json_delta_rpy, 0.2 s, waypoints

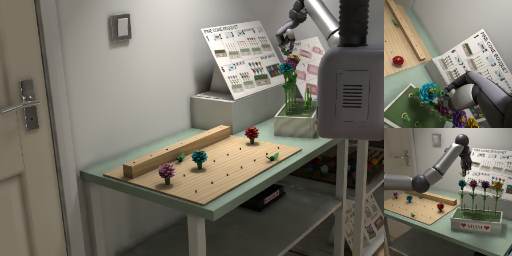R 279 -618 1069, -17 3 -99, 97 -16 -17, 1, tips 14 30 104, 14 48 106, 5 38 52, -8 37 47. Base. Camera 40 1216 1311, 31 -91 -27, -95 -31 -5

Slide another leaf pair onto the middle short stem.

{"arm": {"position": {"x": -52.7, "y": -44.9, "z": -7.8}, "rotation": {"roll": -0.4, "pitch": 0.2, "yaw": 0.8}, "thumb": {"thumb_x": 0.8, "thumb_y": 8.9, "thumb_z": -2.9}, "index": {"index_x": 1.2, "index_y": -9.7, "index_z": -3.3}, "middle": {"middle_x": 0.0, "middle_y": 0.0, "middle_z": -0.1}, "ring": {"ring_x": 0.0, "ring_y": 0.1, "ring_z": 0.0}}, "base": {"forward": 0.1, "left": 0.4, "turn_left": 0.0}}
